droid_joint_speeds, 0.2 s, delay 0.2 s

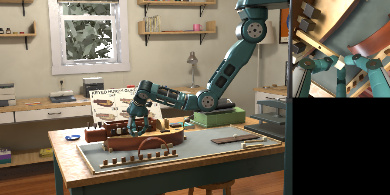R joints -24 27 82 -47 -84 -118, 578 81 117, 17 -11 -98, -71 67 -19, 15, tips 0 -16 151, 14 8 151, -14 8 151. Torso joints 683. Base. Camera -113 1447 503, 42 -90 -14, -91 -42 -3

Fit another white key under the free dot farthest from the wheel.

[0.04, 0.04, -0.05, 0.01, 0.04, -0.01, 1.00, 0.000, 0.000, 0.000, 0.000, 0.000, 0.000, 0.000, 0.000, 0.000, 0.000, 0.000, 0.000, 0.00]
